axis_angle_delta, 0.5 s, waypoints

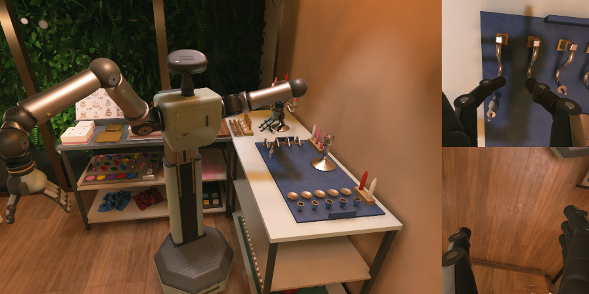R 439 -630 361, 0 0 -100, 0 100 0, 126, tips 0 -75 145, 23 74 147, 0 74 147, -23 74 147. L -58 656 165, -11 1 -99, 31 95 -3, 27, tips 0 23 145, 23 -102 129, 0 -21 146, -23 -102 129. Base. Camera 1221 -414 914, -78 40 -48, 45 89 1

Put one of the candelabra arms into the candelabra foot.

right position: 0.0 0.0 0.0
left position: -6.4 -3.0 -6.1; rotation: 0.09 0.98 -0.19 1.6; gripper: 2.7; thumb: 0.0 0.0 -0.1; index: 0.0 0.0 0.0; middle: 0.0 0.0 0.0; ring: 0.0 0.0 0.0
base: 0.0 0.0 0.0
